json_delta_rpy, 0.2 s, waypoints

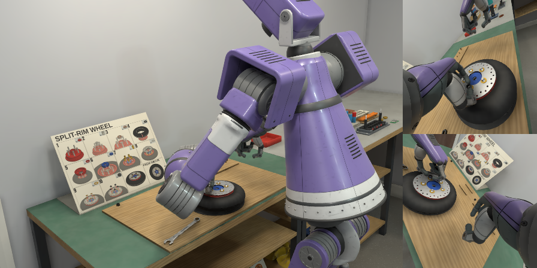R 355 -176 122, 0 0 -100, 87 50 0, 12, tips 18 27 106, 17 66 108, 6 43 74, -10 40 66. L 357 37 66, -1 -14 -99, -56 82 -11, 7, tips 17 -31 106, 19 -62 108, 7 -44 71, -10 -41 63. Base. Camera -591 967 709, 69 -65 -31, -70 -71 -5

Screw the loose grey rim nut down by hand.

{"right": {"position": {"x": 0.1, "y": -0.1, "z": 0.0}, "index": {"index_x": 0.4, "index_y": 0.3, "index_z": -0.3}, "middle": {"middle_x": 0.0, "middle_y": 0.2, "middle_z": 0.1}, "ring": {"ring_x": 0.0, "ring_y": 0.1, "ring_z": -0.2}}, "left": {"position": {"x": 0.1, "y": 0.1, "z": 1.0}, "rotation": {"roll": 1.1, "pitch": 3.3, "yaw": 27.5}, "thumb": {"thumb_x": 0.0, "thumb_y": -0.1, "thumb_z": -0.1}, "index": {"index_x": -1.0, "index_y": 0.0, "index_z": -1.0}, "middle": {"middle_x": -1.0, "middle_y": 0.0, "middle_z": 3.0}, "ring": {"ring_x": 0.0, "ring_y": 0.0, "ring_z": 3.0}}, "base": {"forward": -0.1, "left": 0.1, "turn_left": 0.0}}
